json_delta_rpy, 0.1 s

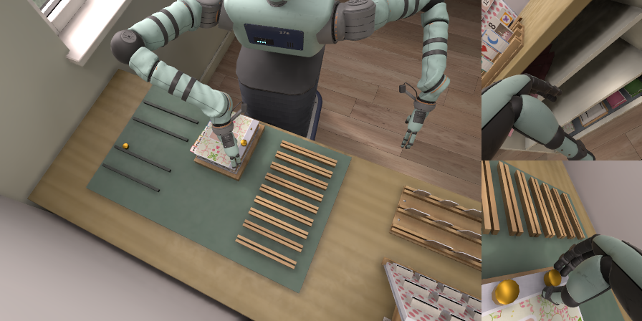R 522 -41 854, 0 0 -100, 88 47 0, 27, tips 13 20 105, 18 59 105, 3 59 106. L 247 505 720, -1 0 -100, -100 0 1, 81, tips 13 10 103, 18 -89 104, 3 -90 105. Base. Camera 886 182 1832, -34 -19 -92, -26 96 -10

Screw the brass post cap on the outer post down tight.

{"right": {"grip": 0.30, "thumb": {"thumb_x": -0.4, "thumb_y": 3.6, "thumb_z": 0.0}, "index": {"index_x": 0.0, "index_y": -3.3, "index_z": 0.0}, "middle": {"middle_x": 0.0, "middle_y": -2.9, "middle_z": 0.0}}}
